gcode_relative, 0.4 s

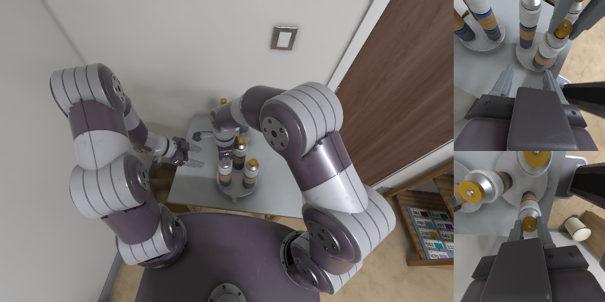R 363 59 239, 0 0 -100, -97 -26 1, 31. L 377 165 207, 24 -66 -71, -94 -34 -1, 62. Base. Camera 11 11 842, 54 6 -84, 12 -99 0

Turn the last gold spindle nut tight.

T1 G91 G1 X0.7 Y0.1 Z-0.1 A-0.1 B-0.3 C-45.7 S21.2
T2 G91 G1 X0.3 Y-0.3 Z0.0
